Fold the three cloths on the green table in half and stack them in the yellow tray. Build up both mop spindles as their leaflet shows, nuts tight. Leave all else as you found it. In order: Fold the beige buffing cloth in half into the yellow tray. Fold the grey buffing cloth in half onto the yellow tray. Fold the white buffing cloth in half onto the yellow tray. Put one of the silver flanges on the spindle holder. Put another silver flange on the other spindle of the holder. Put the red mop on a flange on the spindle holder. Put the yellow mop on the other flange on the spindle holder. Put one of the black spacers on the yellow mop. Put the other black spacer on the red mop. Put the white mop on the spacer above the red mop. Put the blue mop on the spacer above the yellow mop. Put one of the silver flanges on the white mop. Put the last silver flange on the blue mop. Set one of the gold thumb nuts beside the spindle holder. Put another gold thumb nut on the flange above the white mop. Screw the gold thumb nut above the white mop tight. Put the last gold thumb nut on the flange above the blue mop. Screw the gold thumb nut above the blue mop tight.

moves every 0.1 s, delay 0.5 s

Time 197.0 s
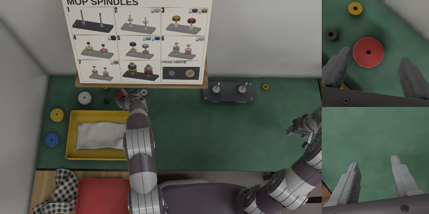C571 R635792320500600500402500519049e605687279 L455808371467579551584500554077e481713293

hold
hold
L499501499
L499503499
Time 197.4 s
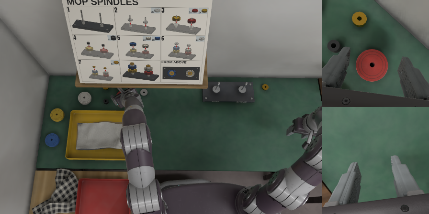C571 R635792320500600500402500519049e605687279 L452809373466579551583500556077e480714295

L499505498
L499507498
L499508498
L499508498
L499508499
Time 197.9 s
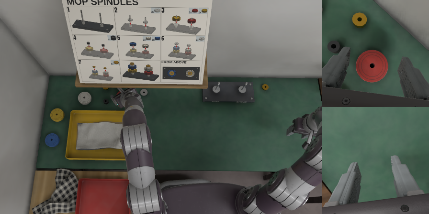C571 R635792320500600500402500519049e605687279 L452809373466579551583500556077e480715295

L499508499
L500508499
L500508499
L500506499
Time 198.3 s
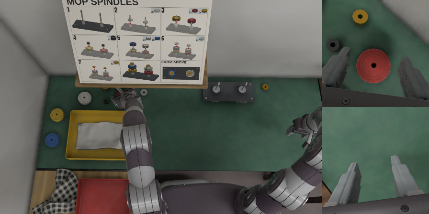C571 R635792320500600500402500519049e605687279 L452812373466579551583500556077e480717296

L500504499
hold
hold
hold
